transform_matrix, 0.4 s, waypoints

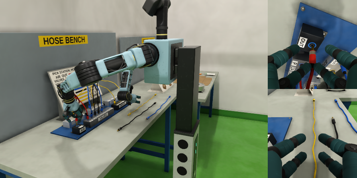R 344 -258 83, 1 -92 -40, -100 -1 0, 20, tips 19 -18 131, 19 18 131, -19 18 131, -19 -18 131. L 488 270 107, 12 -35 -93, 94 34 0, 41, tips 19 28 131, 19 -28 131, -19 -9 131, -19 10 132. Base. Camera -324 1145 574, 42 -87 -25, -90 -43 -2
right matrix: 0.001 -1.000 0.014 0.344 -0.395 -0.013 -0.918 -0.258 0.919 -0.004 -0.395 0.083; gripper: 0.020; thumb: 0.019 -0.018 0.131; index: 0.019 0.018 0.131; middle: -0.019 0.018 0.131; ring: -0.019 -0.018 0.131
left matrix: -0.317 0.940 0.125 0.488 0.871 0.341 -0.353 0.270 -0.375 -0.004 -0.927 0.107; gripper: 0.041; thumb: 0.019 0.028 0.131; index: 0.019 -0.028 0.131; middle: -0.019 -0.009 0.131; ring: -0.019 0.010 0.132
base: 0.000 0.000 0.000

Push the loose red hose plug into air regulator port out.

right matrix: 0.001 -1.000 0.014 0.344 -0.396 -0.013 -0.918 -0.258 0.918 -0.005 -0.395 0.083; ring: -0.019 -0.019 0.131
left matrix: -0.317 0.940 0.124 0.487 0.871 0.341 -0.353 0.264 -0.374 -0.004 -0.927 0.098; middle: -0.019 0.007 0.123; ring: -0.019 -0.007 0.123
